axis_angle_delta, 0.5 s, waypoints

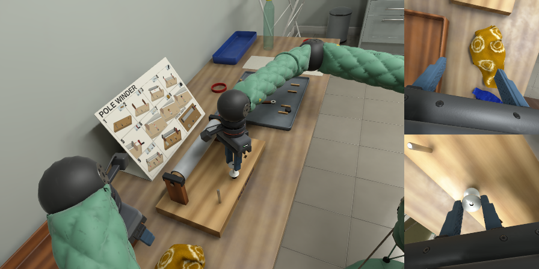R 599 244 98, 2 8 -100, 97 -25 -1, 31. L 546 622 258, 18 -22 -96, -96 -26 -12, 82. Base. Camera 182 702 732, 59 -50 -63, -72 -68 -13

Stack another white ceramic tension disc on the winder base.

right position: 0.0 0.0 -1.1; rotation: -0.90 -0.41 0.14 0.4; gripper: 2.1
left position: 0.0 0.0 0.0
base: 0.0 0.0 0.0
